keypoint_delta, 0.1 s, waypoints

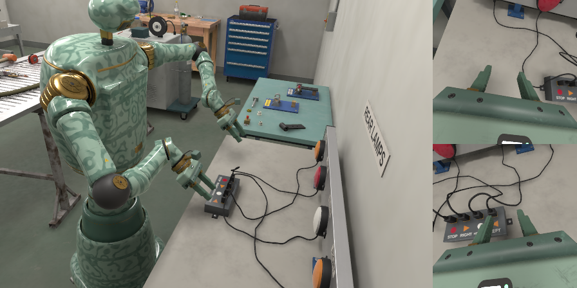R 17 686 881, 74 64 -18, -23 -2 -97, 51. L 147 657 1248, 66 71 -24, -34 1 -94, 56. Base. Camera 792, 3 49 87, 100 -6 0

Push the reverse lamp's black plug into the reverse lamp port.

R499486452498506513496505493 L499501500501499499501499499 B500500500
